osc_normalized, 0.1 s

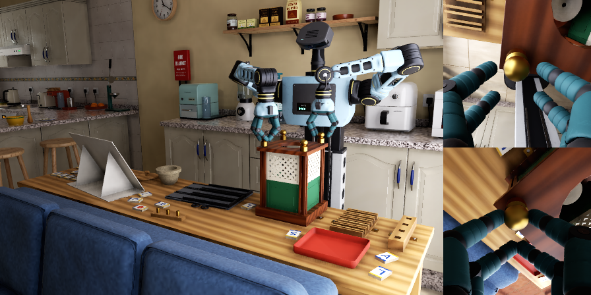R 557 -53 302, -1 0 -100, -68 73 1, 20, tips 19 -18 130, 19 17 131, -19 6 127, -19 -5 127. L 387 111 304, 0 0 -100, 2 -100 0, 39, tips 18 27 131, 19 -28 131, -19 -27 131, -19 27 131. Base. Camera 1854 474 556, -86 -47 -20, -48 88 -2

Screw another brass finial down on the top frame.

[0.003, -0.025, -0.001, 0.001, 0.000, -0.330, 0.91, 0.000, 0.000, 0.000, 0.000, 0.000, 0.000, 0.000, 0.000, 0.000, 0.000, 0.000, 0.000, 0.000, 0.000, 0.000, 0.000, 0.000, 0.000, 0.54, 0.000, -0.012, -0.006, 0.000, 0.038, -0.013, 0.000, 0.037, -0.013, 0.000, -0.031, -0.013, 0.000, 0.000, 0.000]
